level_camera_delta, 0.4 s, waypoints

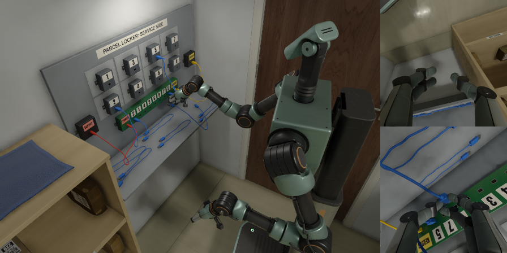R -147 859 1303, -59 72 36, -78 -41 -47, 0, tips 0 -10 145, 12 15 147, -12 -2 141. L -19 1047 674, -47 82 32, -76 -20 -62, 26, tips 0 22 145, 12 -22 147, -12 -21 146. Base. Camera 1849, -3 62 78, 100 5 0

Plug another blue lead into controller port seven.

R501498551500500501500t500516492i500474486m500497498 L501499500t500500500i500500500m500500500 B500500500
